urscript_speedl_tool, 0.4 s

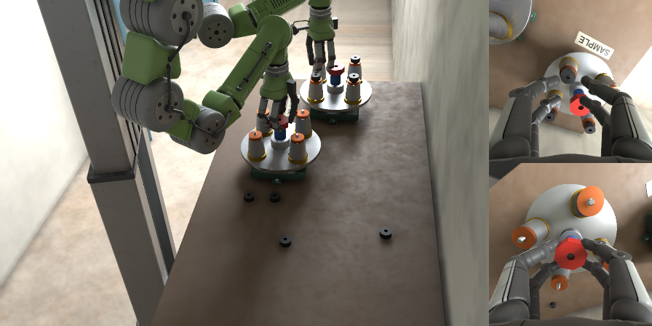R 23 819 1184, 0 100 0, 61 0 79, 32, tips 18 -25 146, 18 23 147, -18 24 146, -18 -21 146. L 155 782 1409, 0 100 0, -20 0 98, 31, tips 19 23 147, 18 -24 147, -18 -22 147, -18 24 147. Base. Camera 960, -5 63 78, 100 8 0

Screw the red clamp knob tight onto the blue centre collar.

speedl(in_tool([-0.001, 0.001, -0.006, 0.00, 0.00, -0.03]), a=5) # right
rq_move(179) # right
set_thumb([0.000, -0.034, 0.006]) # right
set_index([0.000, 0.044, 0.010]) # right
set_middle([0.000, 0.047, 0.010]) # right
set_ring([0.000, -0.042, 0.011]) # right
speedl(in_tool([0.000, 0.000, 0.000, 0.00, 0.00, 0.00]), a=5) # left
rq_move(207) # left
set_thumb([0.000, 0.000, 0.000]) # left
set_index([0.000, 0.001, 0.000]) # left
set_middle([0.000, -0.001, 0.000]) # left
set_ring([0.000, -0.001, 0.000]) # left
set_base([0.000, 0.000, 0.000])
